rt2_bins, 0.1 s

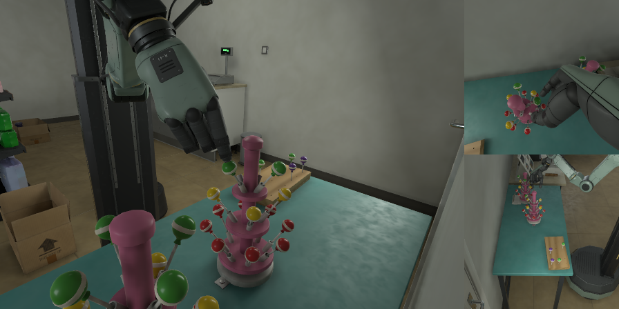R 644 0 289, -15 52 -84, 91 -25 -32, 28, tips 20 23 149, 19 88 150, 8 52 85, -13 49 77. Base. Camera 993 -219 418, -77 54 -35, 57 82 3

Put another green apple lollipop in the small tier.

0 111 140 129 123 126 128 196 128 128 128 128 128 128 128 128 129 128 128 128 128 128 128
